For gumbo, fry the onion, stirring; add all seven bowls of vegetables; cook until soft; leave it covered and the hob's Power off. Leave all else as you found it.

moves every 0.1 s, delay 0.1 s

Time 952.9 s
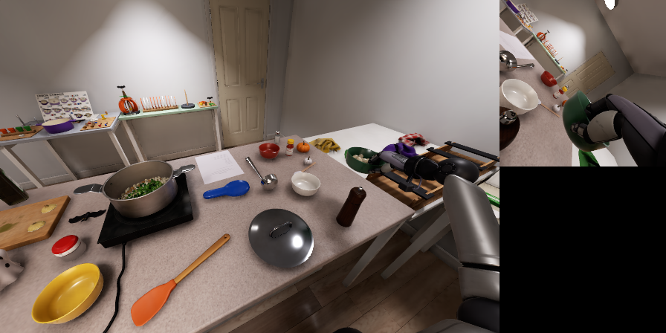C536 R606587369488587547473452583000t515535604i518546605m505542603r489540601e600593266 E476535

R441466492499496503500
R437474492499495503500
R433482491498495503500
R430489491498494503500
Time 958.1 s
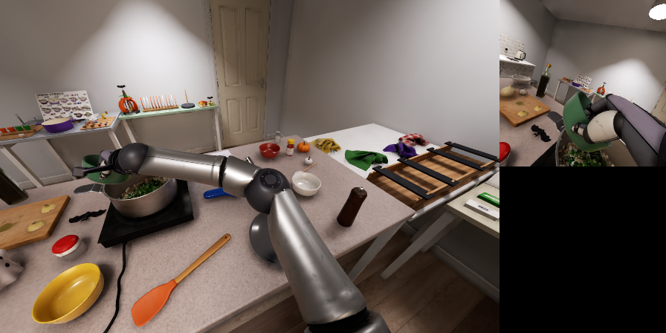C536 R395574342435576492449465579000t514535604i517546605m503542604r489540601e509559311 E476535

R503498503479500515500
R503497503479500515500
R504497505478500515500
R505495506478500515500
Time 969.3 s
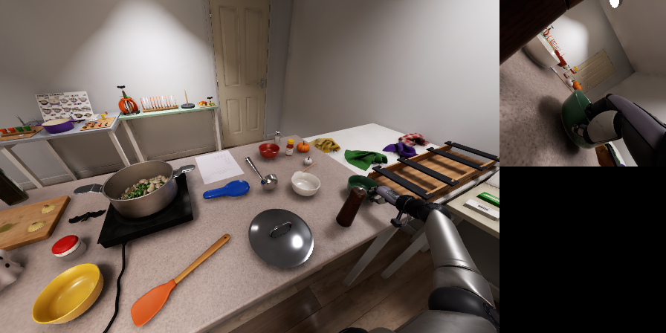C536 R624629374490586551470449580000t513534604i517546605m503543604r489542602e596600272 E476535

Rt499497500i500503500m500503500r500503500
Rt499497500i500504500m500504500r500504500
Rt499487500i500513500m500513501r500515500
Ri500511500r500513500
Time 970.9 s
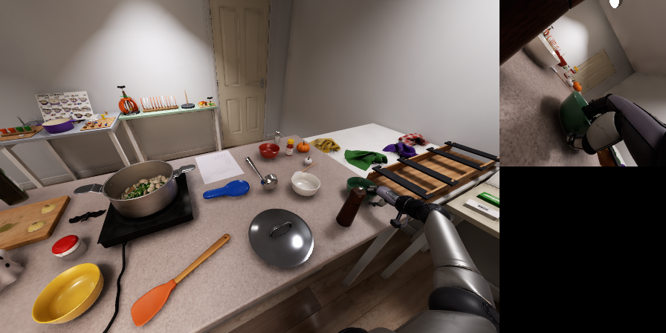C536 R624629374490585551470448580027t512519604i517559605m503559605r489560602e597600272 E476535

hold
hold
R498494498
R498486495
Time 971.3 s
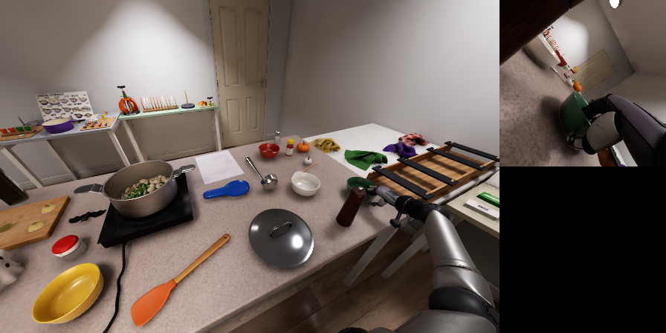C536 R624629374490585551470448580027t512519604i517559605m503559605r489560602e597600272 E476535

R499473491
R498461487
R497448484
R495439482
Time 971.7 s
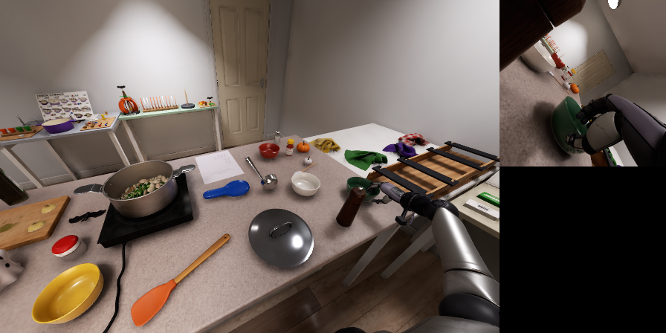C536 R624621371490585551470448580027t512519604i517559605m503559605r489560602e598598269 E476535

R490432481e507490484
R485430481
R480429481
R477430482
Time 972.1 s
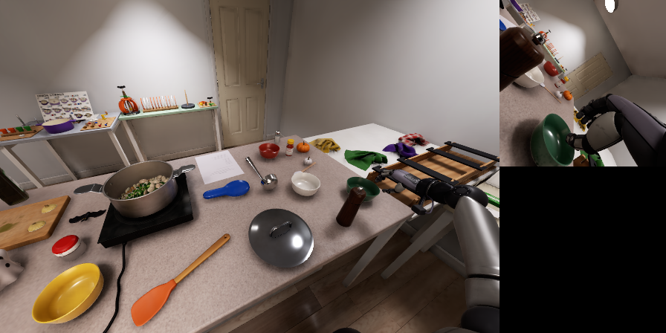C536 R622604366489585551470448580027t512519604i517559605m503559605r489560602e600595263 E476535

R476432483
R476436484
R480447487
R485461490
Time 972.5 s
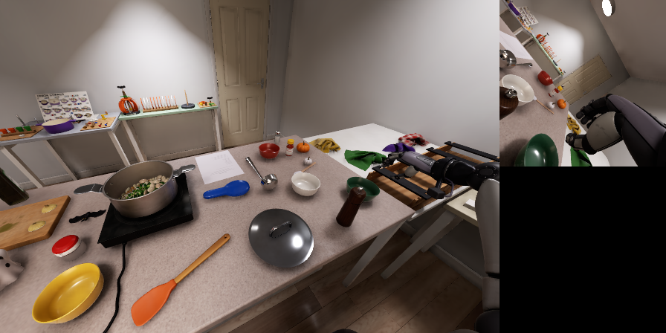C536 R614581360490585551470448580027t512519604i517559605m503559605r489560602e602591261 E476535

R491477494
R495488497
hold
hold
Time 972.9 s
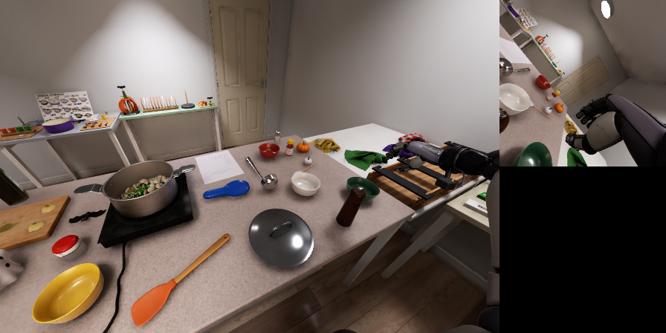C536 R612573358490585551470449580027t512519604i517559605m503559605r489560602e602589262 E476535

hold
hold
hold
hold
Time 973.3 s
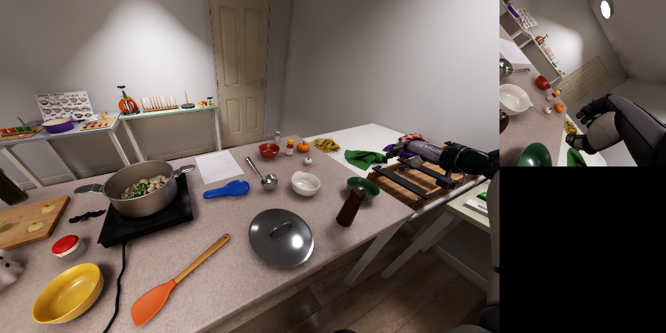C536 R612573358490585551470448580027t512519604i517559605m503559605r489560602e602589262 E476535

R498500501
hold
hold
hold
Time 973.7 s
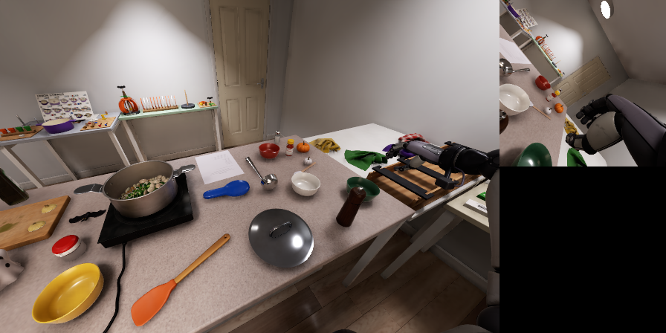C536 R611573359490585551470448580027t512519604i517559605m503559605r489560602e602589262 E476535

R499499500
hold
hold
B500501500
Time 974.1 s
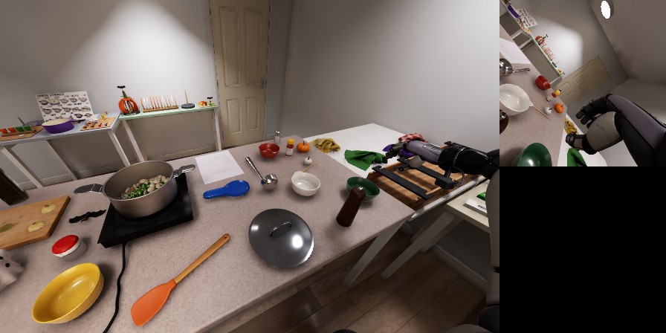C536 R612573359490585551470448580027t512519604i517559605m503559605r489560602e602589262 E476535

B500506500
B501515500
B502527500
B503538500
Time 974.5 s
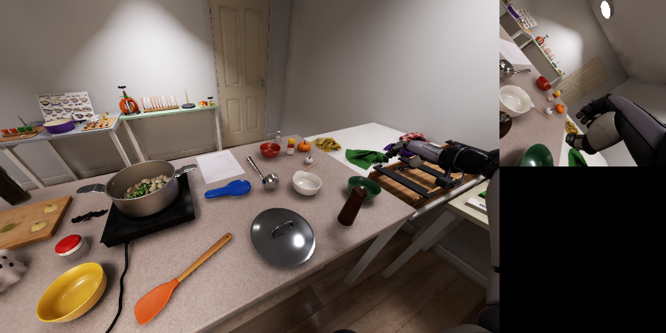C536 R611573358489585551470448580027t512519604i517559605m503559605r489560602e602589262 E476535

B504548500
B504555500
B505562499
B505566499
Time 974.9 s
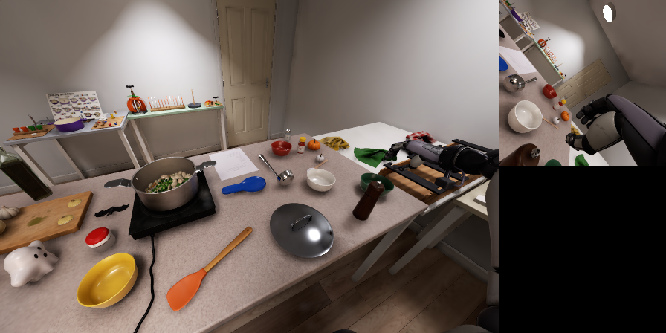C536 R611573358490585551470448580027t512519604i517559605m503559605r489560602e605589263 E476535

B505568499
B505568500
B505567500
B505563500
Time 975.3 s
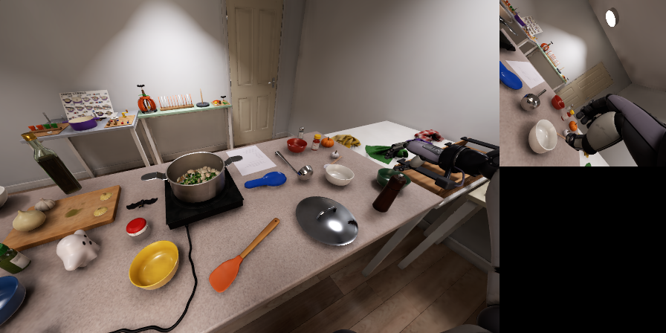C536 R612573359490585551470448580027t512519604i517559605m503559605r489560602e605589263 E476535

B505558500
B504551500
B503542500
B502532500
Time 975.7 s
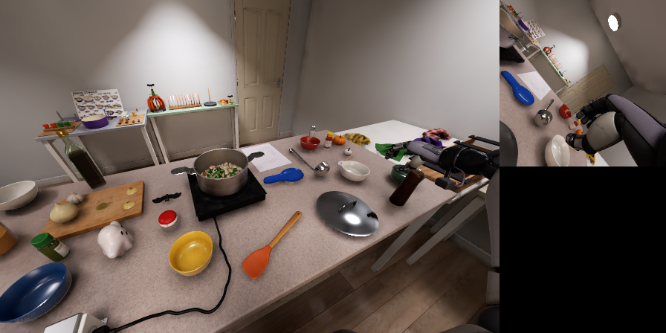C536 R612573359490585551470448580027t512519604i517559605m503559605r489560602e605589263 E476535

B502521499
B501510499
hold
hold
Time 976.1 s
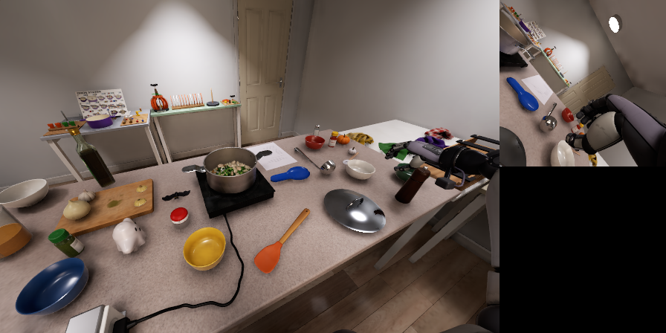C536 R612573359490585551470448580027t512519604i517559605m503559605r489560602e603589263 E476535

hold
hold
hold
hold
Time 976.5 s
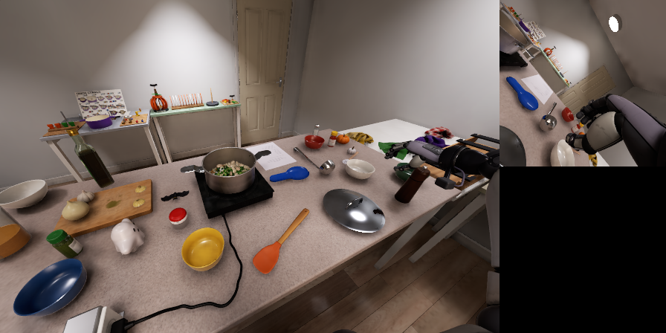C536 R612573359490585551470448580027t512519604i517559605m503559605r489560602e602589262 E476535

hold
R498505502499499500500t500498500i500503500m500503500r501503500
R496513503497498499500t500492500i500508500m500509500r501508500
R493527507493496499500i500508500
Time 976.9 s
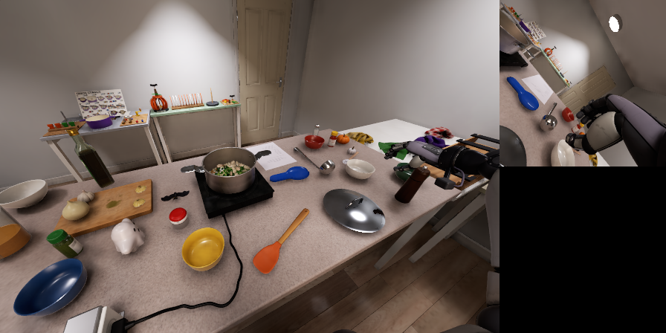C536 R611574359489586551470449580029t512518604i517560605m503560605r489561602e602589262 E476535

R490541511489495498500
R488552514486493498500
R487559516485493497500
R487560515485492497500
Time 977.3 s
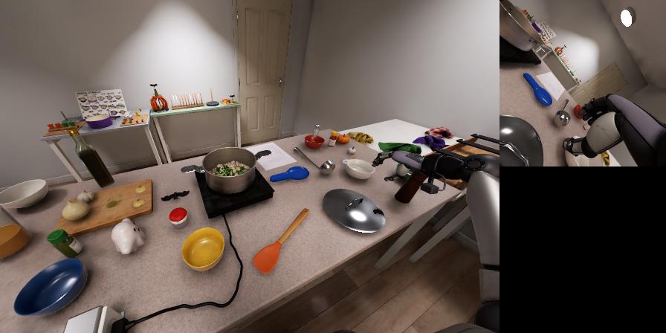C536 R609586362489591540464458584043t512511604i517567605m503568605r490567602e602589263 E476535

R487558514485493497500
R489547511488494498500
R492534508491496499500
R495519505495497499500
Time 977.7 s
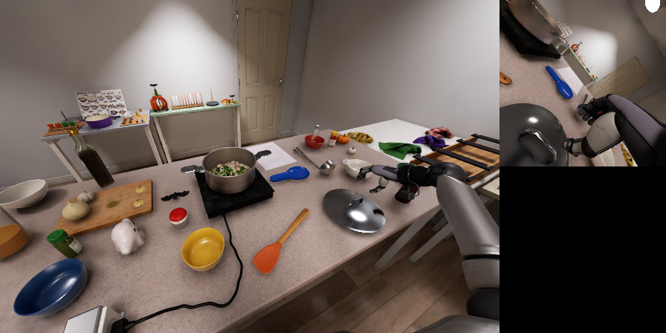C536 R605604366489596525457472586043t512511604i517567605m503568605r490567602e601587267 E476535

hold
hold
hold
hold
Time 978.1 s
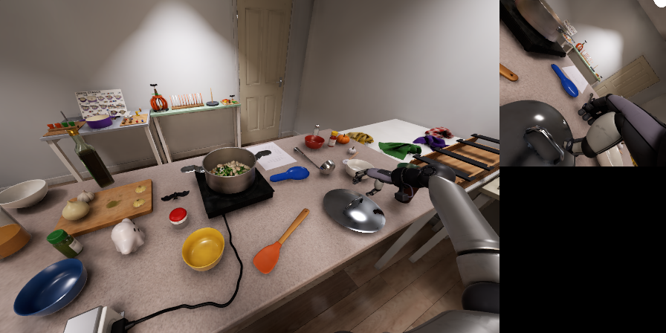C536 R605607366489597522455475586043t512511604i517567605m503568605r490567602e600586269 E476535

R499504499500501500500
R499509499500502500500
R500519499500503500500
R500527499500504500500
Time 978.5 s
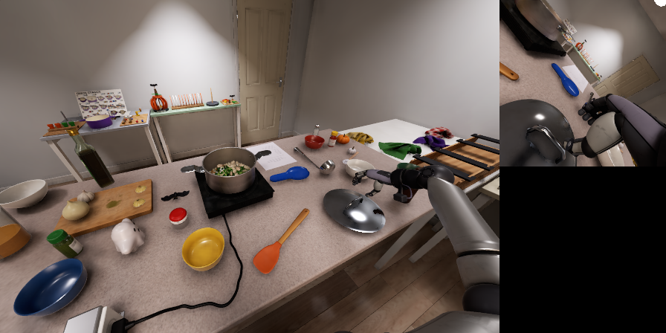C536 R605609366489597522456475586043t512511604i517567605m503568605r490567602e601586269 E476535

R500530499500504500500
R499530499
R499527499
R499524500
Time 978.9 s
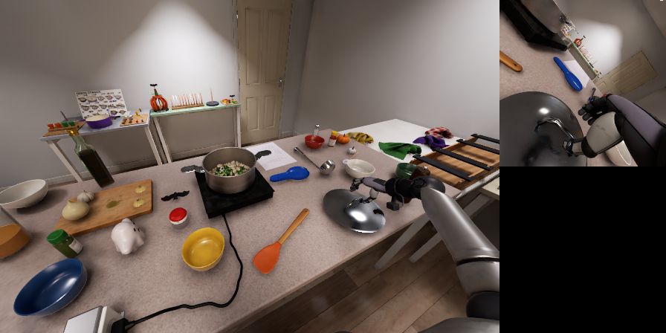C536 R605617366490597522459475588043t512511604i517567605m503568605r490567602e601588266 E476535

R499517500
hold
hold
Rt500505500i500496500m500496500r500496500
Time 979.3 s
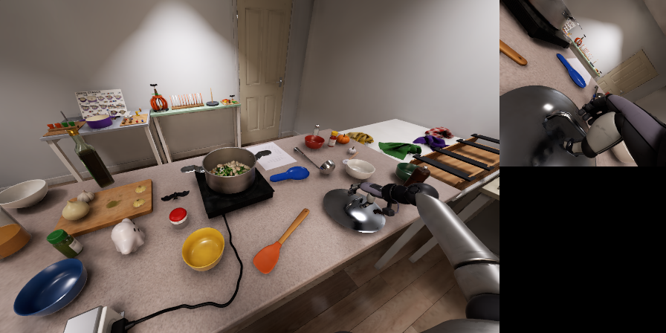C536 R605623366490597522460475588043t512511604i517567605m503568605r490567602e601589266 E476535

Rt500506500i500495500m500495500r500495500
Ri500495500r500495500
Rt500504500i500495500m500495500r500495500
Rt500504500i500495500m500495500r500494500
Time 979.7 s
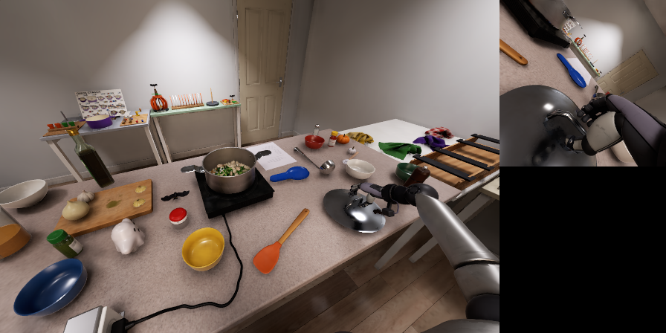C536 R605624366490597522460475588034t512516604i517563605m503563605r490563602e601589266 E476535

Rt500504500i500495500r500494500
Rt500504500i500495500m500495500r500494500
Rt500504500i500495500m500495500r500494500
Rt500504500i500495500r500494500
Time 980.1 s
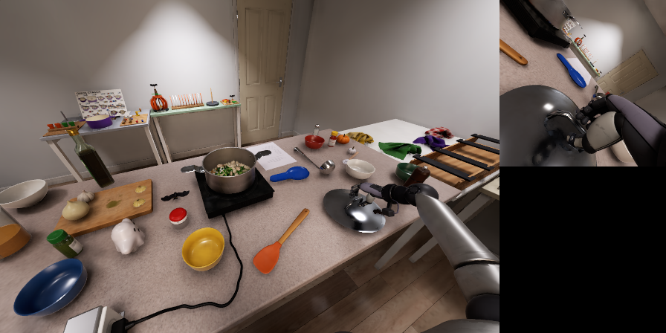C536 R605623366490597522460475588024t513520604i517557605m503557605r490556603e601589266 E476535

Rt500504500i500495500m500495500r500494500
Rt500504500i500495500m500495500r500494500
Rt500504500i500495500r500494500
Rt500505500i500495500m500495500r500494500
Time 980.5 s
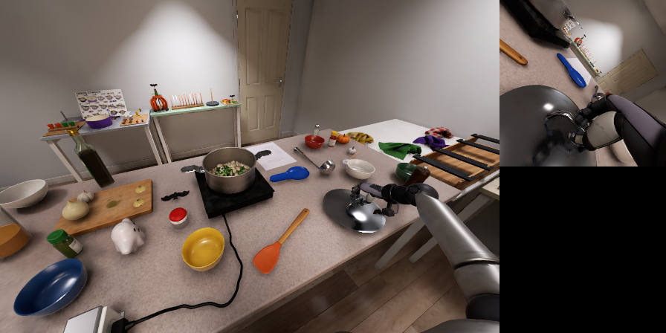C536 R605623366490597522460475588013t513525605i517551605m503552605r490549603e601589266 E476535

Rt500505500i500495500m500495500r500499499
Rt500505500i500494500m500495500
Rt500500499i500494500m500495500
Rt500499500m500495500
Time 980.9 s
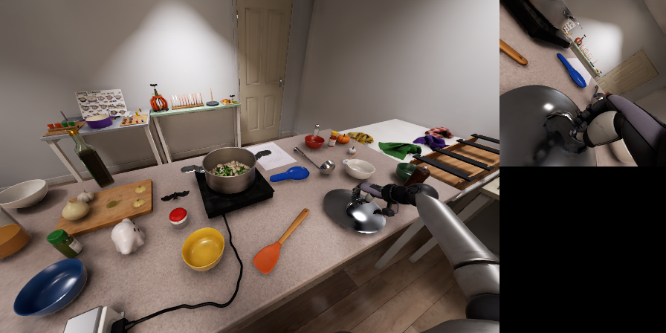C536 R605624366490597522460475588004t513529605i517545606m503546605r490547602e601589266 E476535

Rt501517494i499490496m500496498r500498499
Rt504534483i499483490m501493495r500496499
Rt507544471i498478486m501491493r500495498
R499497500t507541473
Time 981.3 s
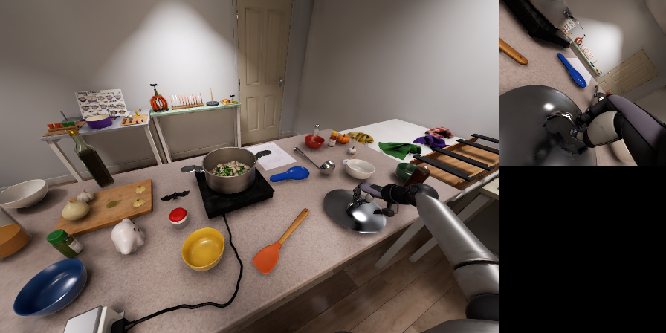C536 R605624366490597522460475588000t513532604i517542605m504543604r490546602e601589266 E476535

R498488499t506534477i499476485r501496498
R498479499t505531479i498475484
R498467499t505531479
R498457499
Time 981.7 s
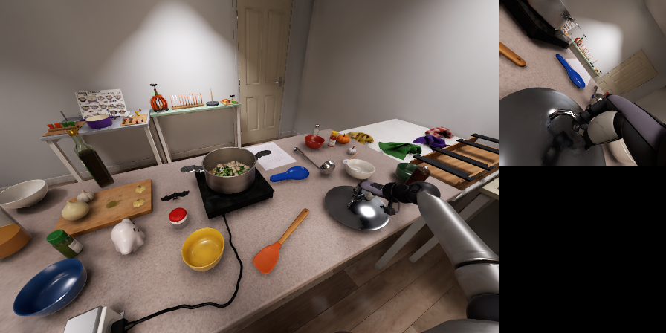C536 R605621366490597522460475588000t513538602i518542605m506541602r490543600e601589265 E476535

R499451499
R498450499r500498499
R499458499
R499468499
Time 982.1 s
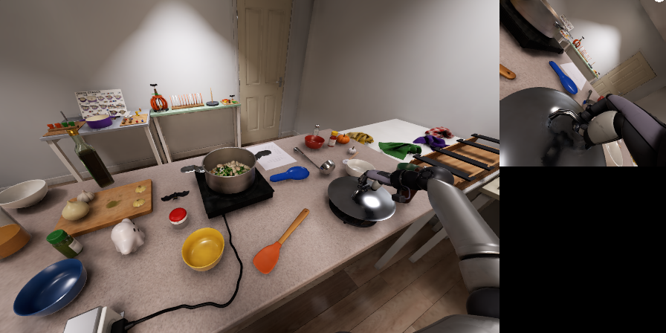C536 R605609366490597522460475588000t513537602i518542605m506541602r490543600e601587267 E476535

hold
R499489500
hold
Rr500497499
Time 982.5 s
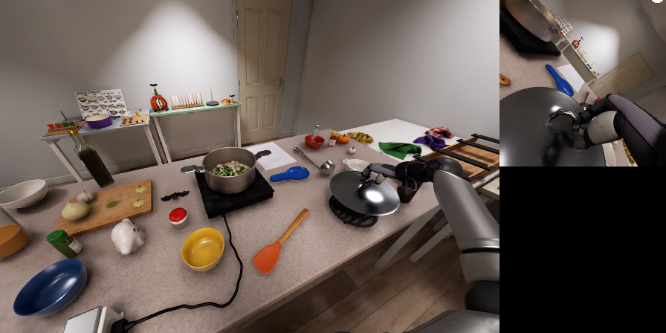C536 R605601366490597522460475588000t513537602i518542605m506540602r490543600e600585269 E476535

hold
R498498499
R497497499t505531479
R492494498
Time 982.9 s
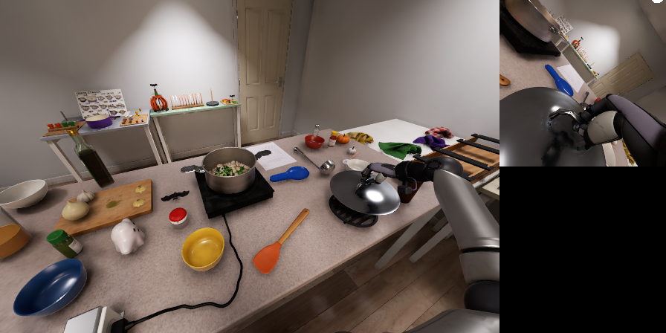C536 R605601366490597522460475588000t513537602i518542605m506540602r490542600e600585269 E476535

R485489497
R471481495500500500500i498475484r500497499
R458472494500500501500t505531480
R447465493
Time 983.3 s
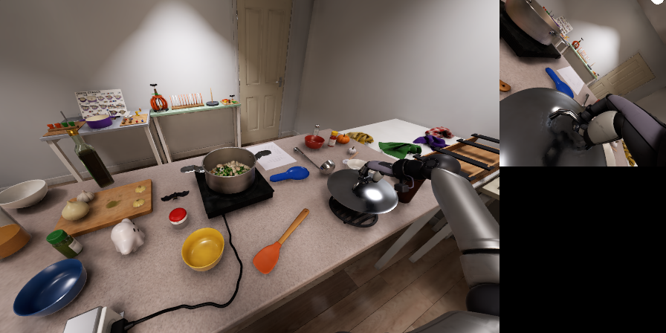C536 R600598365490597522460475588000t513537602i518542605m506540602r490542600e600585268 E476535

R440461492499500502500r501497499
R437461493
R435463494499500502500
R434467497r500497498
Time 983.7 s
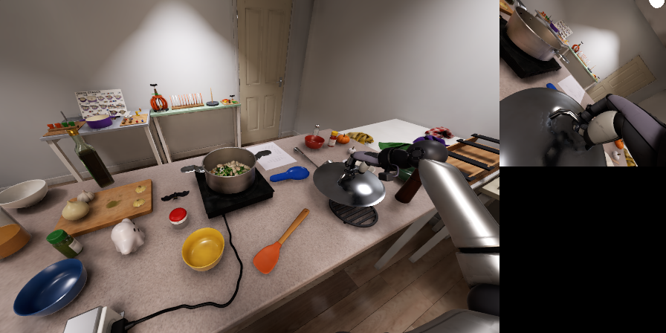C536 R582587364488597522460475588000t513537602i518542605m506540602r490541600e601584268 E476535

R432472500500500502500
R431477504500500502500
R430483507i498474484
R429488511499500502500
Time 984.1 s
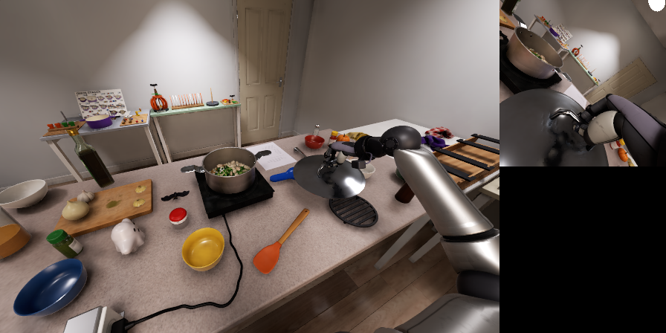C536 R562579364486597521461475589000t513537602i518542605m506540602r490540600e599581274 E476535

R428493514
R428496517
R428498520500499502500
R428498522i497474483
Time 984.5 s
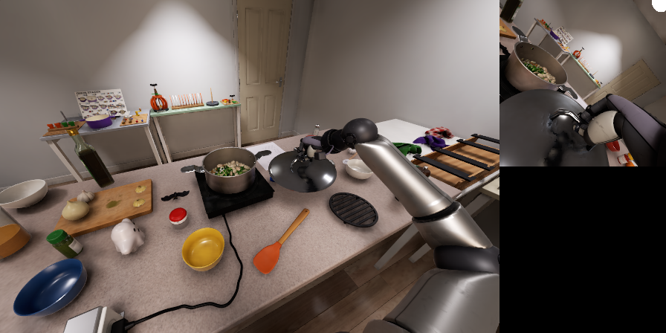C536 R540577368485597520461476589000t513537602i517542605m506540602r490540599e594576283 E476535

R429498525
R430499527500500501500
R431498529500500501500
R432498530500500502500
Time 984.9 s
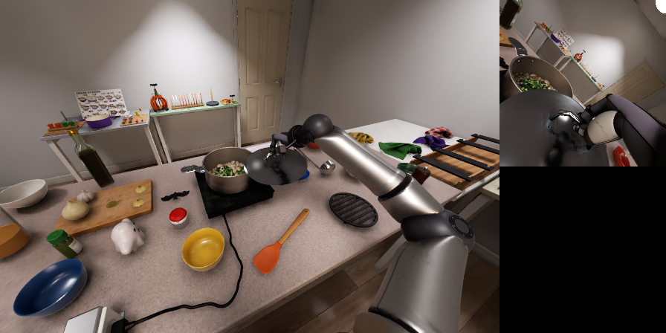C536 R518577376483597519461475589000t513537602i518542605m506540602r490540600e585570296 E476535

R433498532
R433498532e443487534
R433498533500500501500t505530481
R435497532
